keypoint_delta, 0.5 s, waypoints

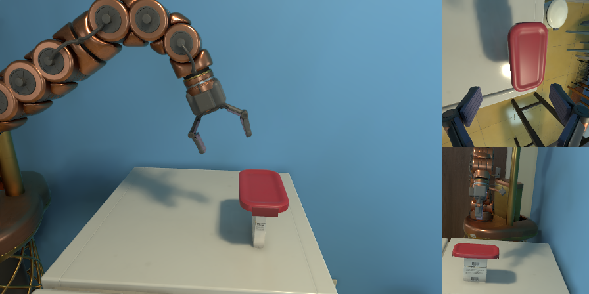R 15 204 585, 39 92 -2, 92 -39 -5, 96. Camera 1359, 1 34 94, 100 -2 0

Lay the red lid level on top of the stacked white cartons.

done
